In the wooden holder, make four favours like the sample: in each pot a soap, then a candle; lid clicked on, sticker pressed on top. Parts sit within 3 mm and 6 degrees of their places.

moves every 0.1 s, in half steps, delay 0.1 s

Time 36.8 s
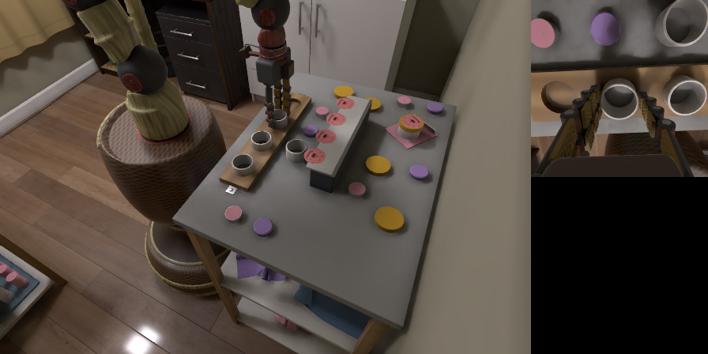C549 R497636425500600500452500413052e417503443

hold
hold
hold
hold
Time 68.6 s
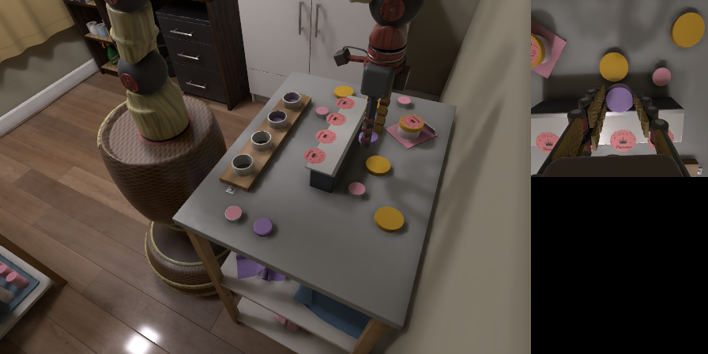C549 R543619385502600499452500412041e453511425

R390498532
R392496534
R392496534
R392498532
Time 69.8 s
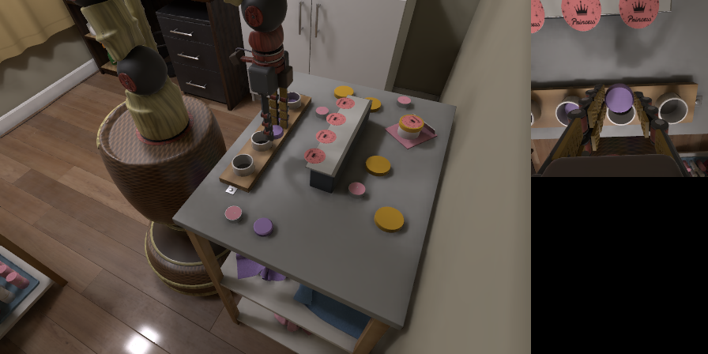C549 R495625400500600500452500412041e416502441

hold
hold
hold
R498496498
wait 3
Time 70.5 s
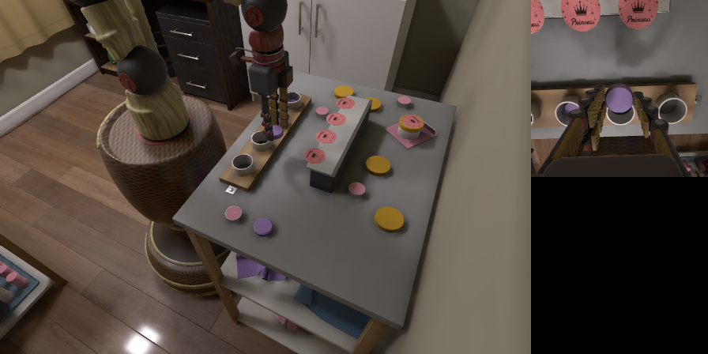C549 R495624400500600500452500412041e416502441

R487502506
R474508513
R463510519
R461510521
R469508518
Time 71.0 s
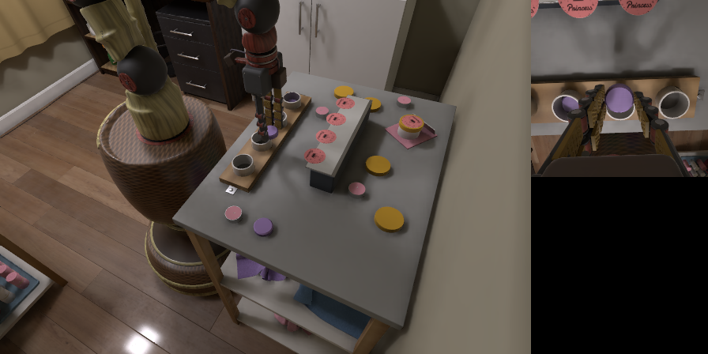C549 R491626402501600500452500412041e412502443

R478508512500500502500
R487510504
R494514501
R498514500
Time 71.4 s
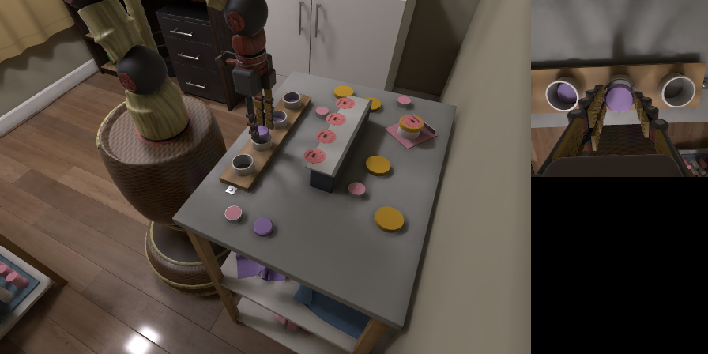C549 R486629405500600500452500412041e410502444

R498512500
R498506498
R498502498
hold
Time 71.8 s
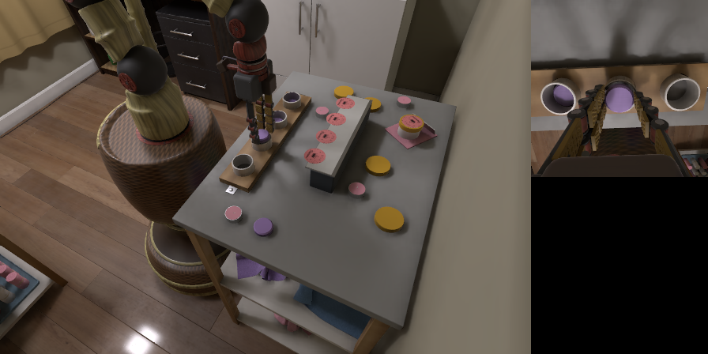C549 R486632405500600500452500412041e411502443

hold
R498498500500500500510
hold
hold
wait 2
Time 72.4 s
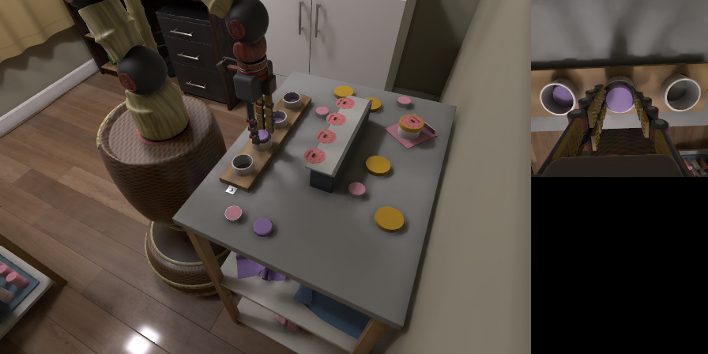C549 R486632405500600500452500412044e411502443

hold
R498494498500500500506
R498478488
R499462474
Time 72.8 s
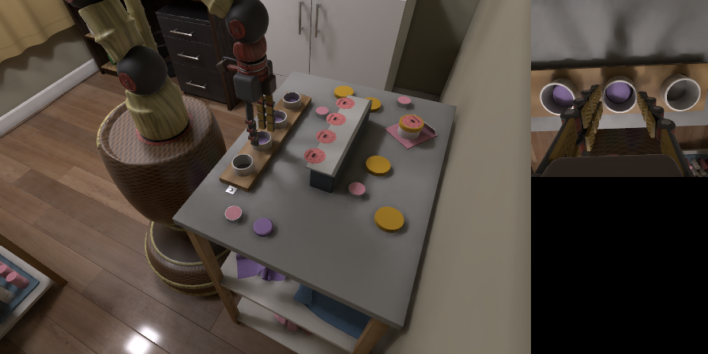C549 R486631405500600500452500412057e410502444

R499468439
R498484409
R499496391
R498498387
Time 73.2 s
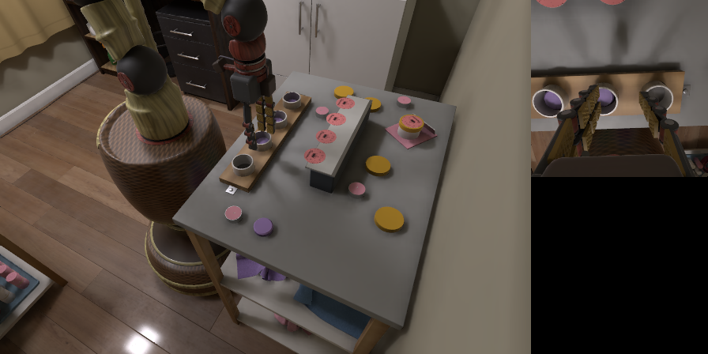C549 R486626394500600500452500412057e413502442

R497500385
R498500387
R498506387
R498512389
